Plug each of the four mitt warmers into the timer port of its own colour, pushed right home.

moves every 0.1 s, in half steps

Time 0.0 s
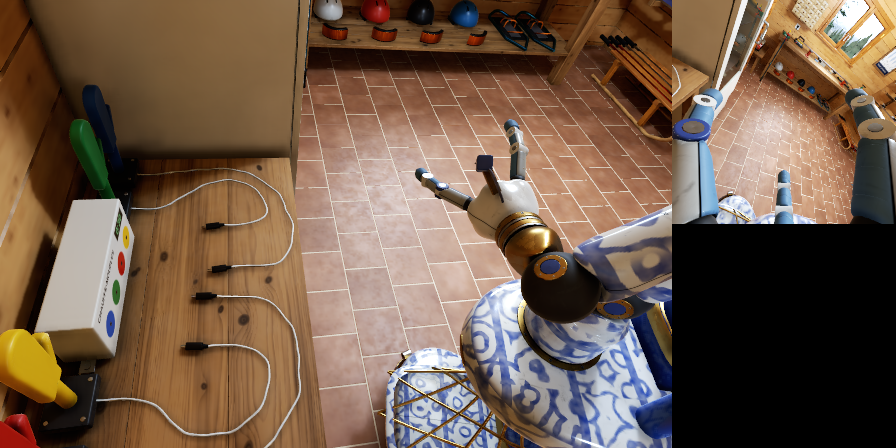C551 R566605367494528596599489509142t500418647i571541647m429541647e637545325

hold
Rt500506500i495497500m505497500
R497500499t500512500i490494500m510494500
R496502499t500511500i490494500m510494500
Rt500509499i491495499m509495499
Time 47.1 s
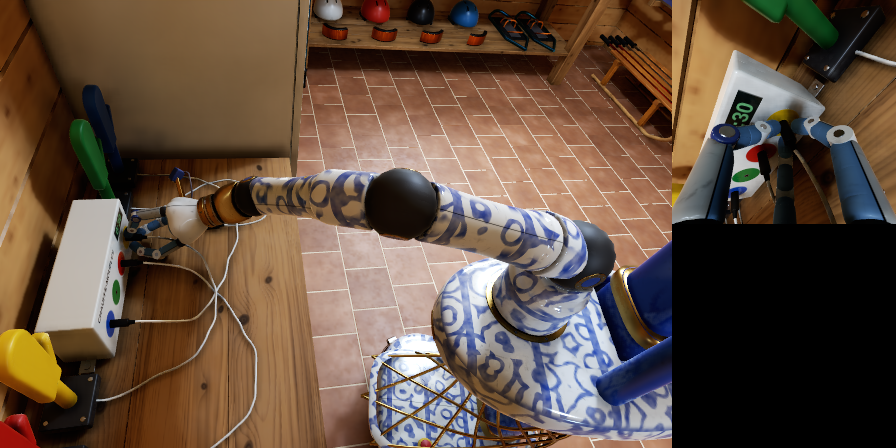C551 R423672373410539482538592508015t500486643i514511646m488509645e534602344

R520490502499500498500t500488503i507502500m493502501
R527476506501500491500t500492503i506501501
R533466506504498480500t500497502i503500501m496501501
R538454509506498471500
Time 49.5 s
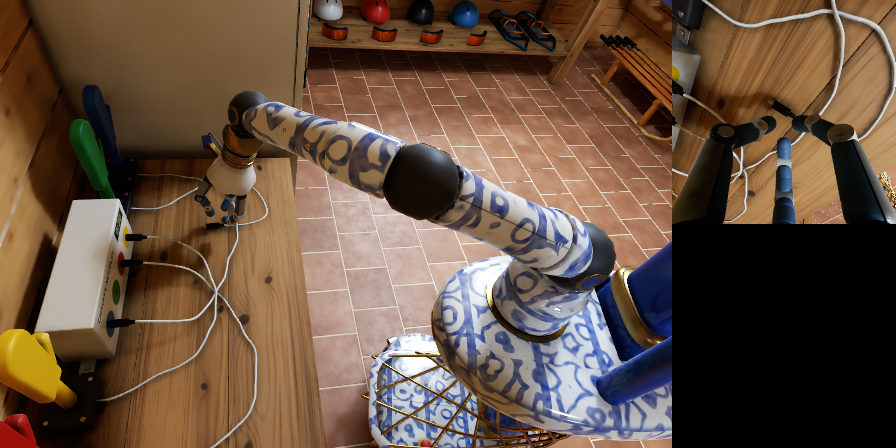C551 R460672392475597494594526523022t500481647i517510647m484509646e538592346

R478542503505492484500
R484542503503494489500
R492534502501498496500
R498524501
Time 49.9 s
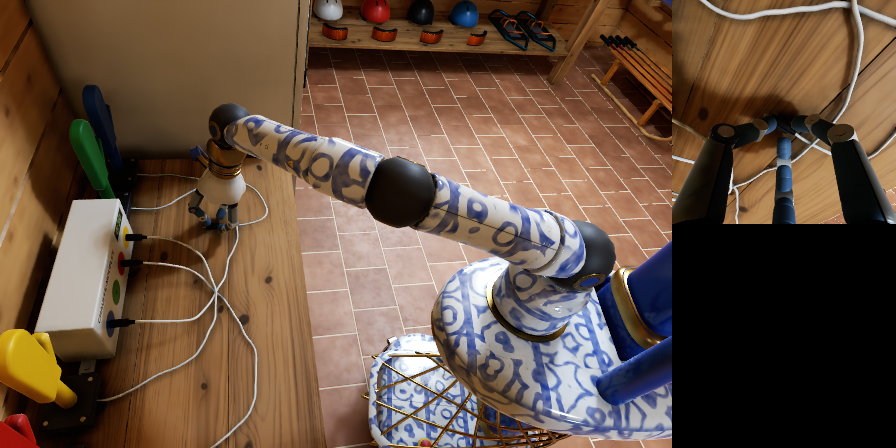C551 R458680393482598495594519527021t500482646i517510647m484509646e534602350

R500518500
R498518501498500501500
R496516499499500503500t500499501
R495516497497502505500
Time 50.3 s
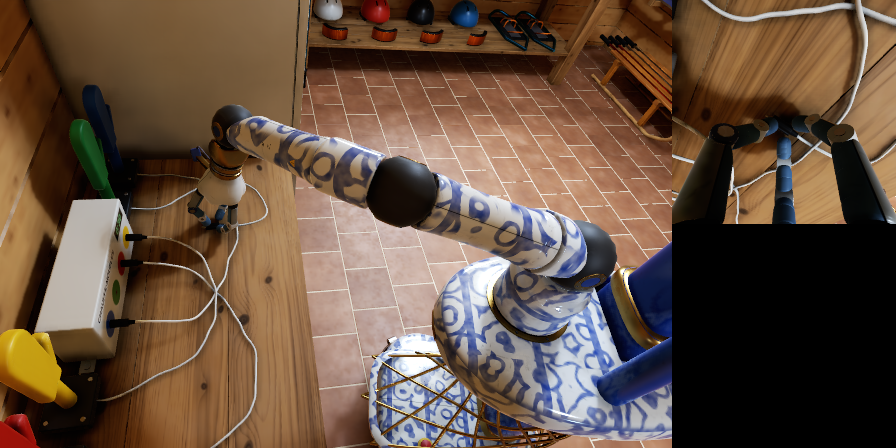C551 R457680393479598494594522527020t500483645i517510647m484509646e534601350

R493516498497502509500t500497502
R496516499497500509500t500495503
R498512501497500511500t500498501i497498500m502499500
R499508498496500514500i495497500m504498500
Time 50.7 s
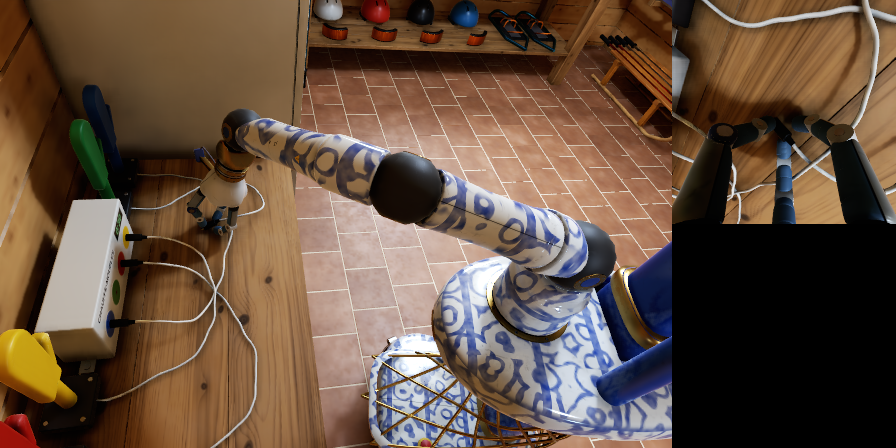C551 R456681392469595492591532526021t500480647i515509647m485509646e535599349

R501508497496500514500
R502506499496500514500t500501500i496498500m504498500
R502504499497500516500t500503499i498499499m502499499
R499504498495500516500t500507497i493497496m506497496e506484500
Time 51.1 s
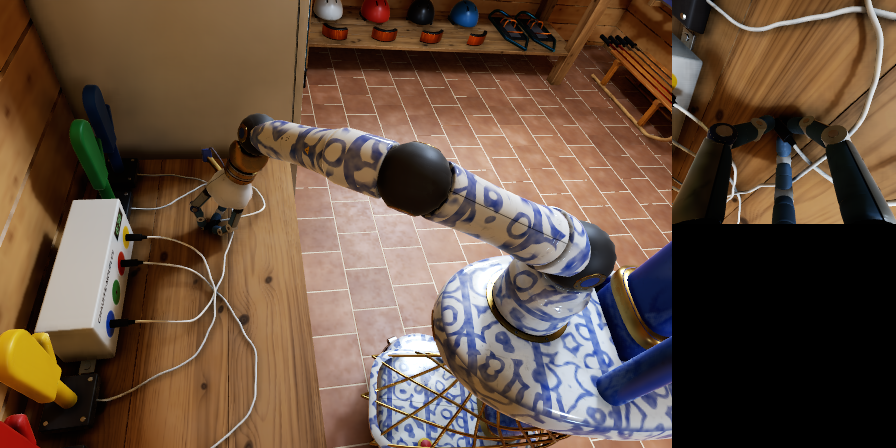C551 R456681392460591489588541525016t500479647i512506646m487507646e537594349

R499504498495500516500t500508497i492496496m508496496
R500502500t500509497i491496495m509495496
Rt500508497i491495495m509495496
Rt500508497i490494495m510494495
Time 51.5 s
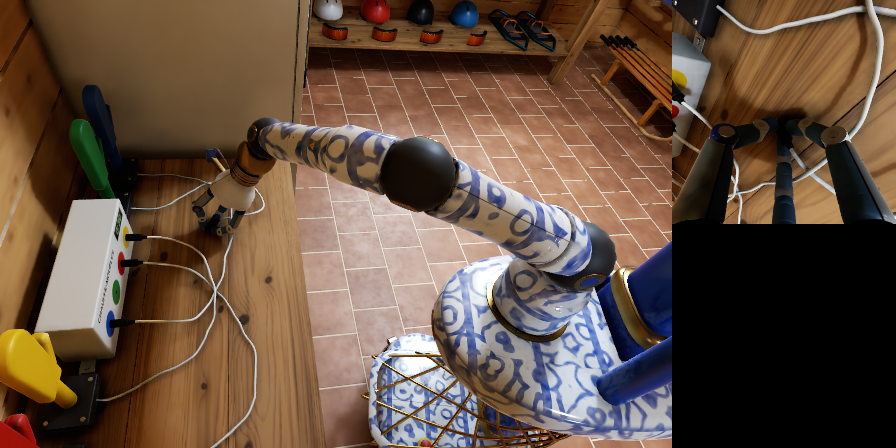C551 R455681392454588487584548524011t500483646i510506645m490506645e538592349

Rt500509496i489493494m511494494
R500500500t500510496i488493493m512493493
R500490500501500502500t500511495i488493492m513492492
R499476496499500504500t500512495i487492492
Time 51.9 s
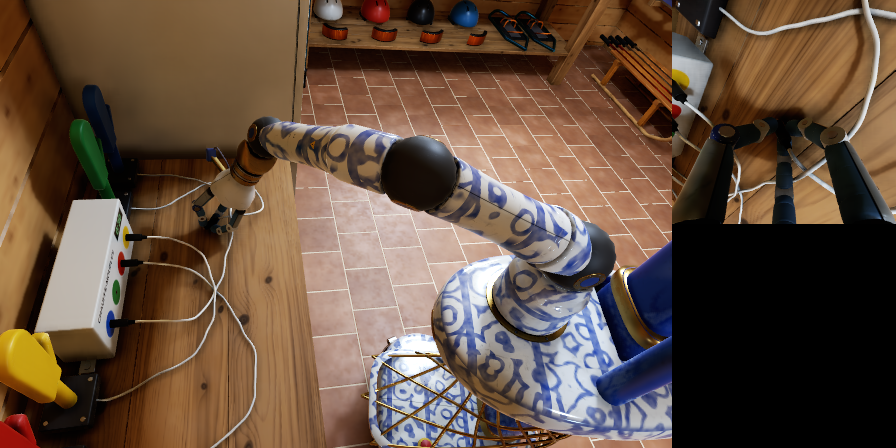C551 R455681392454588487584548524010t500483646i509506645m490506645e538592349

R498454486498502513500t500513494i486491491m515491491
R495436470494504521500i485491490m516490490
R487430445493504530500t500514493i484490489m517490489
R479438425492504534500t500515492i483490488m517489488
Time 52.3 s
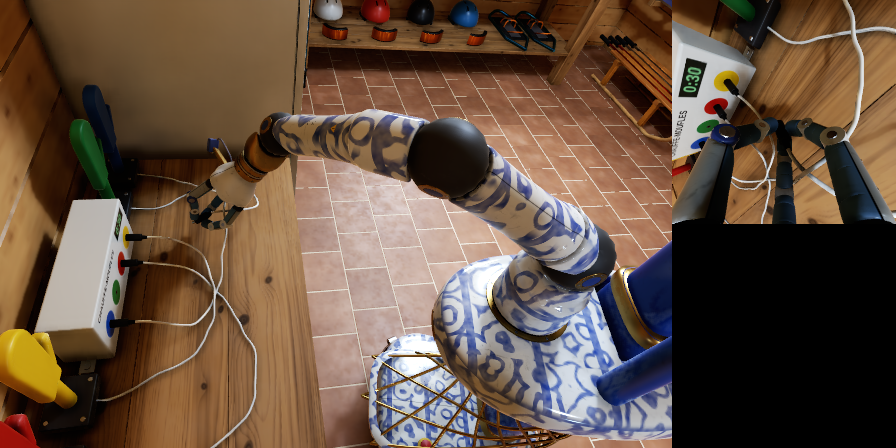C551 R453669386441580485577561520009t500484646i508505645m491506645e544582346

R473458406492504536500t500516492i482489488m518489488
R468476399492506536500i481489487m519488487e522478457
R465496396492506536500t500517491i480488486m520488486e507500450
R461512397490506537500t500518490i480488485m521488485e492524442
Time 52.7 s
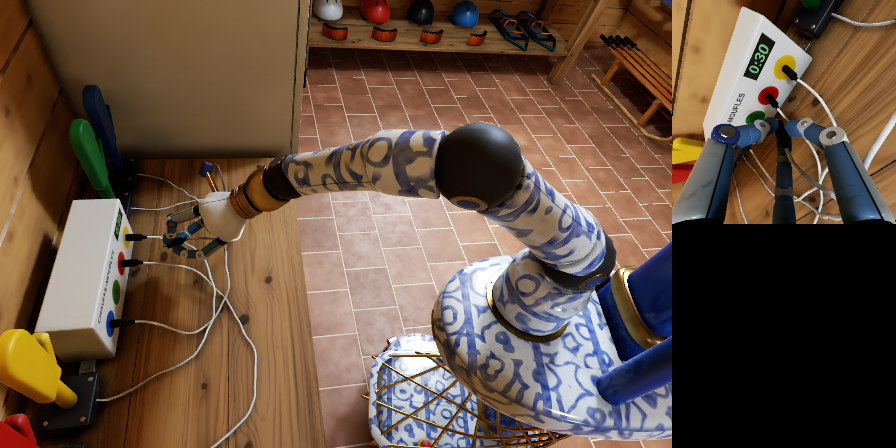C551 R446663365422561484559579514008t500484646i508505644m491506645e549576338

R460528406492506536500t500519489i479488484m522487484
R457542415492506534500t500520489i478487483m522487483
R459544437494504527500t500521489i477487483m523486483
R465540461497504518500t500521488i477486482m524486482
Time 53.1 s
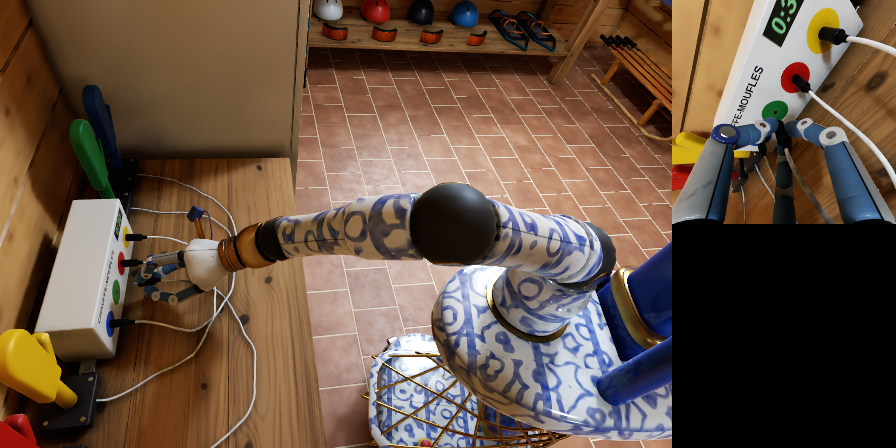C551 R437671347410540484539592507008t500484646i507505644m491506645e544588326

R475526481499502509500
R484512490
R491504499
hold
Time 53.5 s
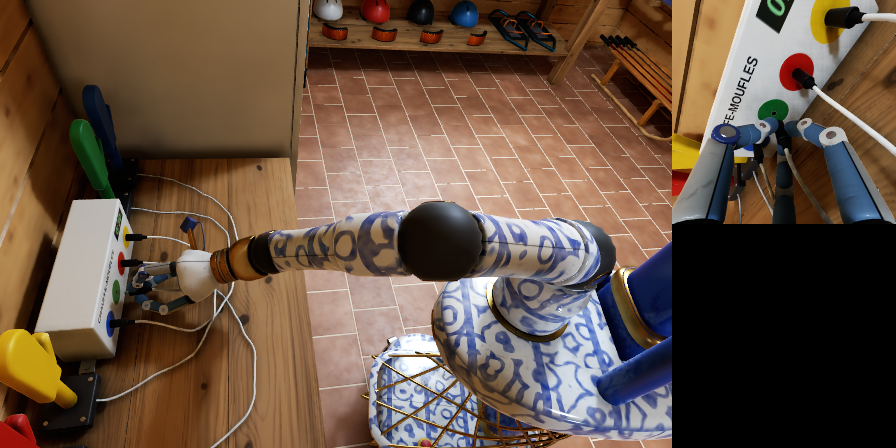C551 R434673345409538485537593506008t500484646i507505644m491506645e542594324

hold
R500498500
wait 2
R496500499499500509500
R494500500498500515500
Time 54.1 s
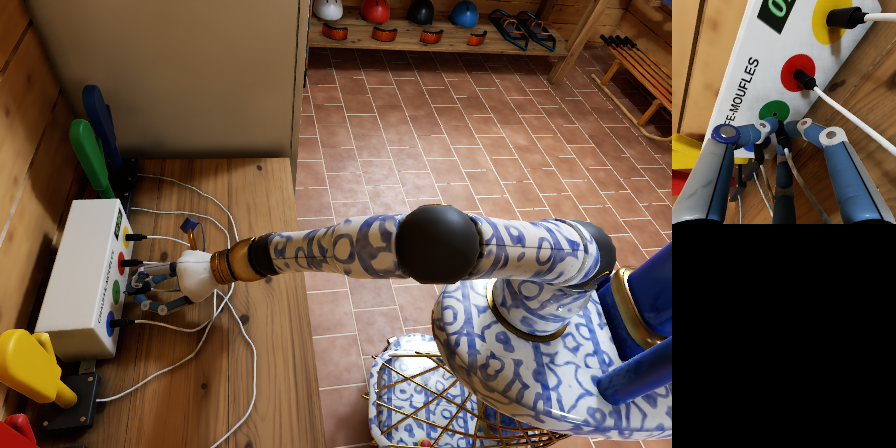C551 R433673345408535484535594506008t500484646i507505644m491506645e541595323

R491500499497502516500
R491500499496502514500
R491500499499500509500
R489502499
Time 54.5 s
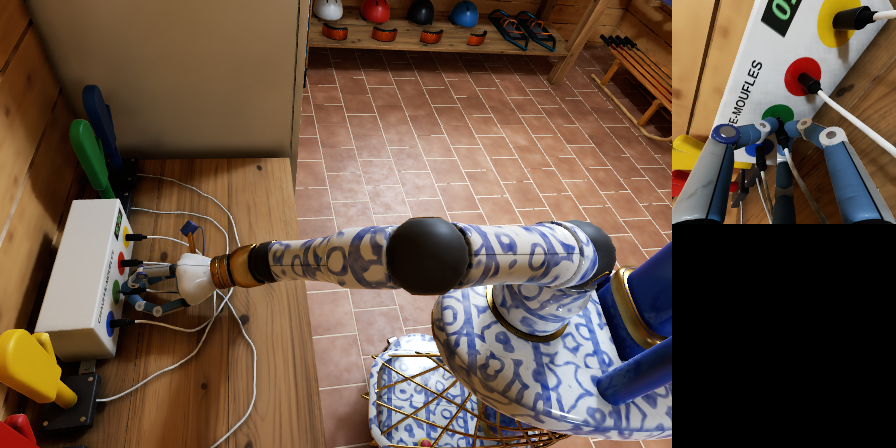C551 R431673344405526484526596504008t500484646i507505644m491506645e540599323

R489500499501500502500
R489500497
R484498495
R481498493
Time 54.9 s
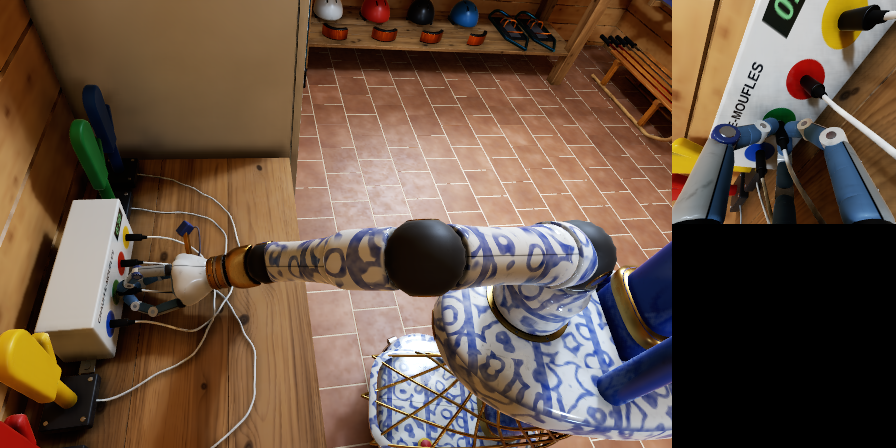C551 R429673344405526485526597504007t500485645i507505644m492506644e539601323

R481498493
R479498492m524484481
R477498493
R479498492
